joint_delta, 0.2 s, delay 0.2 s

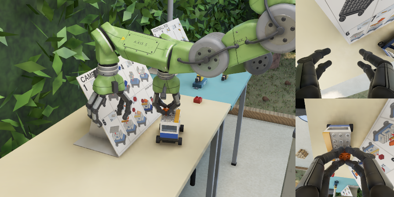R joints -45 0 16 89 107 144 138, 380 14 120, 11 -26 -96, 90 43 -1, 1, tips 19 -8 146, 18 9 146, -18 7 145, -18 -7 145. L joints 7 -32 80 49 41 -119 100, 451 244 160, 2 -1 -100, -38 -92 0, 71, tips 18 43 146, 18 -43 145, -18 -43 145, -18 43 145. Torso joints 829. Base. Camera -162 934 629, 51 -76 -40, -83 -56 0

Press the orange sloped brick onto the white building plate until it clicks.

R497491518504476529476506t499497501i500503502m500506504r500493503 L500498502501501498501500t500500500i500500500m500500501r500500500 B500500500
